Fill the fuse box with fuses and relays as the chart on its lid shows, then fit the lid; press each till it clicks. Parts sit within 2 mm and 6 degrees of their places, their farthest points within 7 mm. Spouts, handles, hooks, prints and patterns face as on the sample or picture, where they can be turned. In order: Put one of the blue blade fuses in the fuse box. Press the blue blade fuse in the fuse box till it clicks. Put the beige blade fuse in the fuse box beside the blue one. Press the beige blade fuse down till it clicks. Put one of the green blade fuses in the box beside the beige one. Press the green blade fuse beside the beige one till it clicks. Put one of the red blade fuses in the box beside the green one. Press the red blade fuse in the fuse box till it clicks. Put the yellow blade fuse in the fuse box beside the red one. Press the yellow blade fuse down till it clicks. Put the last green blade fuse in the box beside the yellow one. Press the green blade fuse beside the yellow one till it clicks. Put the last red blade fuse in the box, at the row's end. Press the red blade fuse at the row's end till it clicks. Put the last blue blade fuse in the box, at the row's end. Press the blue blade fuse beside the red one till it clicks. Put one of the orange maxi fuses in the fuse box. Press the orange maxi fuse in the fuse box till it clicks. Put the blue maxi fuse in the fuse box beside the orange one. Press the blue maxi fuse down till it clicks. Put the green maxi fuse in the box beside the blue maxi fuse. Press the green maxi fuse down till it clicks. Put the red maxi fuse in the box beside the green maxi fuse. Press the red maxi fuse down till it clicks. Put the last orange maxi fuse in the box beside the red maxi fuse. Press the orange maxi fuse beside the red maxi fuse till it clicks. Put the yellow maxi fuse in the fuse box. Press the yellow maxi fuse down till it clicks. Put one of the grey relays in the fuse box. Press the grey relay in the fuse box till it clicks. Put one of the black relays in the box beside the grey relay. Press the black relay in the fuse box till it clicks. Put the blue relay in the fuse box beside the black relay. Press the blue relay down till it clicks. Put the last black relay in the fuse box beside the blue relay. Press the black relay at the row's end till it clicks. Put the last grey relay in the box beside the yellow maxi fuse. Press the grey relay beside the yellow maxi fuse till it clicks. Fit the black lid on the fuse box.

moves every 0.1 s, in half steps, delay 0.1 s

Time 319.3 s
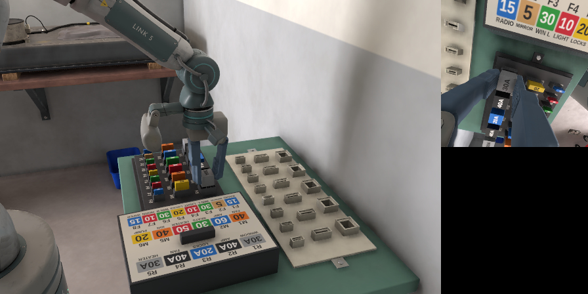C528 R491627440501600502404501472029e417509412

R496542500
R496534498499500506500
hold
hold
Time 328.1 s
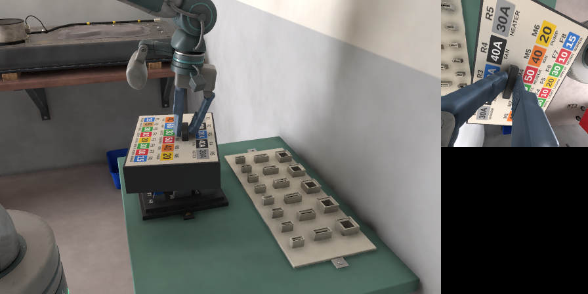C528 R480600449487599498402487489015e407506411

R486520565502474501500
R492512541503488499500
R495506518503496499500
R498500504
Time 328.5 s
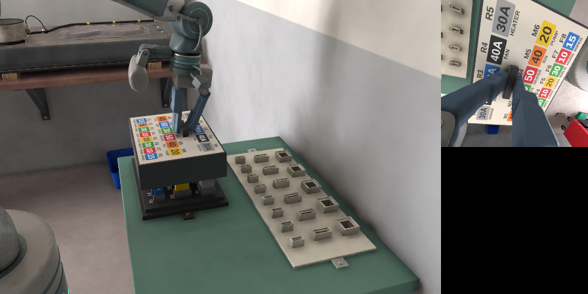C528 R478604461488599496405487473015e410507417

R498498499500500500500
hold
hold
hold
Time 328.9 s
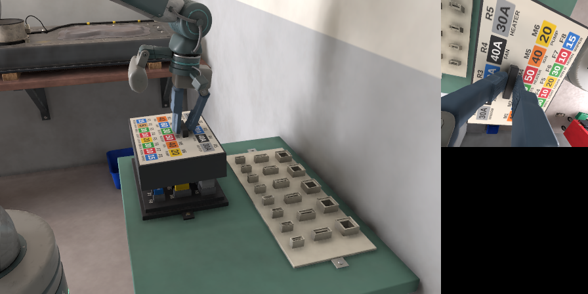C528 R478605461488599497405487472015e410508417

hold
hold
R498494495
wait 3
R499512497501500503500
R499530497500500504500
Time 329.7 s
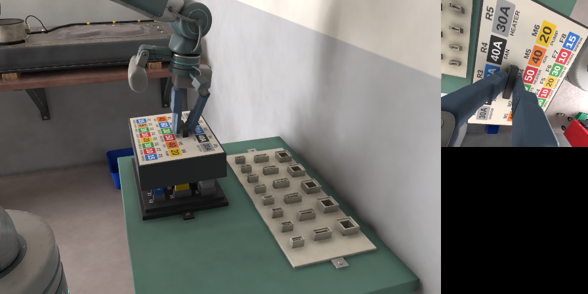C528 R478605461488599497405487472015e410507417

R499548497
R499552497
R497546496
R497534496
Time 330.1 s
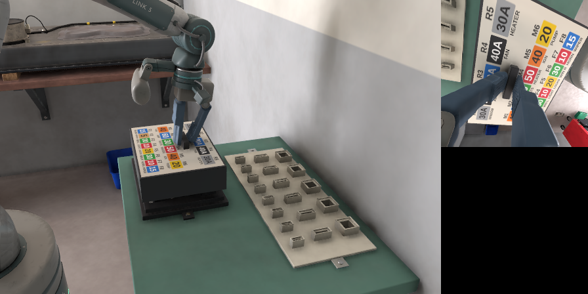C528 R478614461486599496405485472015e414509419

R496522498
R498514499
hold
hold
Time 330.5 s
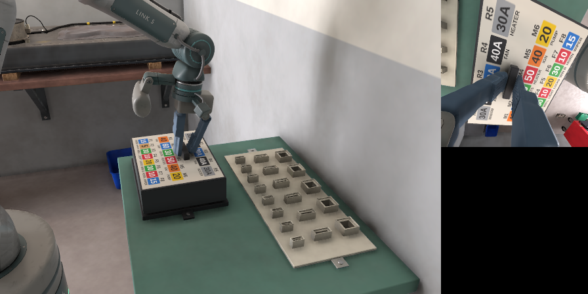C528 R478620461486599497405485472015e416510420

hold
R497508496
R497518496
R497528496
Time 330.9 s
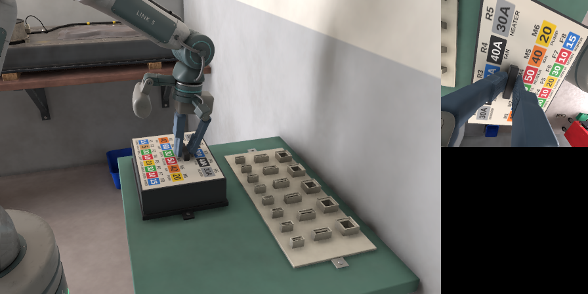C528 R478620461486599497405486472015e416510420

R497536496
R497536496
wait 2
R497520496
R497504496
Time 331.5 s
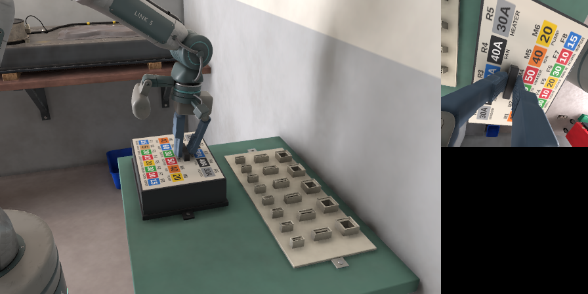C528 R478621461488599497405487472014e416510420

R497496496
R497492496
R497490496
hold
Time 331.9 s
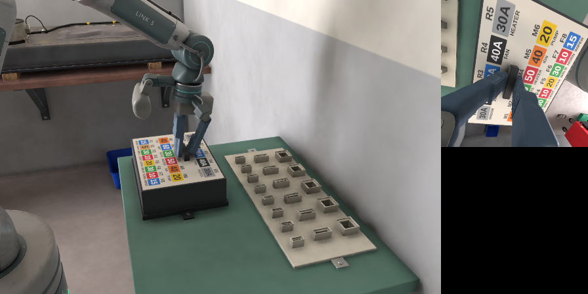C528 R478621461486599497405486472014e416510420

R497490496499500502500
hold
hold
R497494496
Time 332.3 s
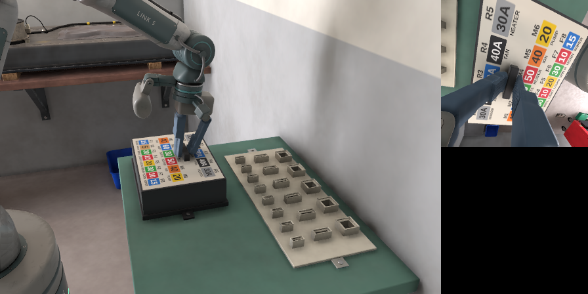C528 R478620461485599497405485472015e416510420

R497496496500500500515
hold
hold
hold
hold
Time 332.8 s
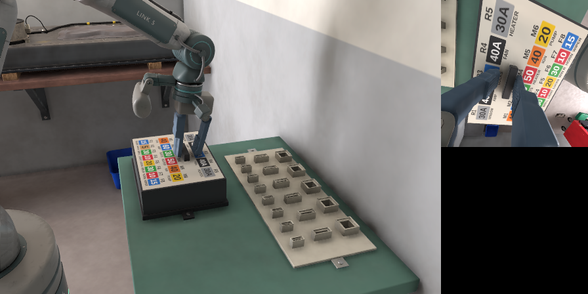C528 R478620461485599497405485472030e416510420

hold
hold
R496484498
R495466497
R495440497
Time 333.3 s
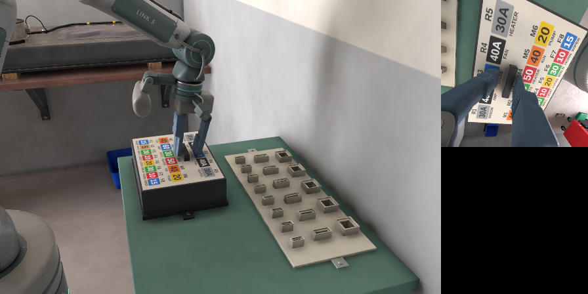C528 R478619461485599496405485472030e416510420

R497424496
R499418497
R499426497
R498444499
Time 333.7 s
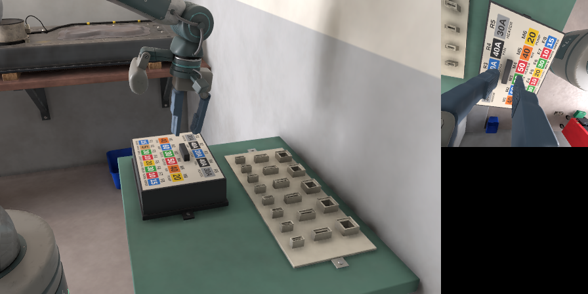C528 R477604461486599497405485472030e411508417

R498464499
R498482499
hold
hold
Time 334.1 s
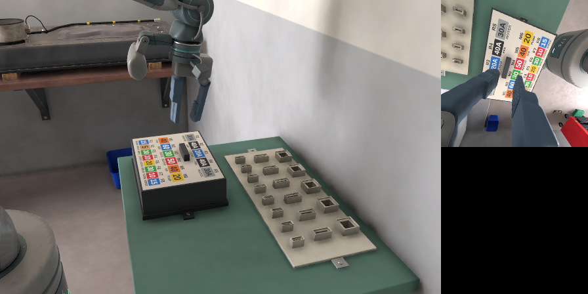C528 R477598461485599497405485472030e409507416

hold
hold
R499498497
hold
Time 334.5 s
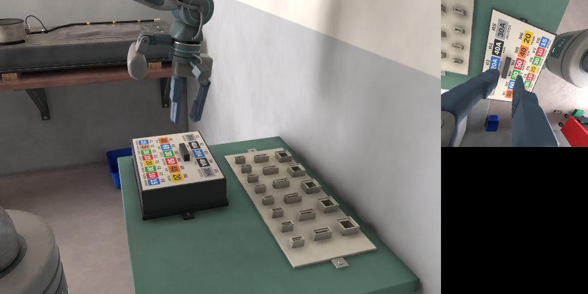C528 R477598461485599496405485472030e409507416

hold
hold
hold
hold
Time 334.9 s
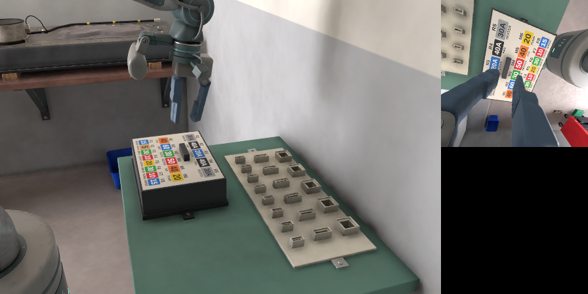C528 R477598461485599496405485472030e409507416

done
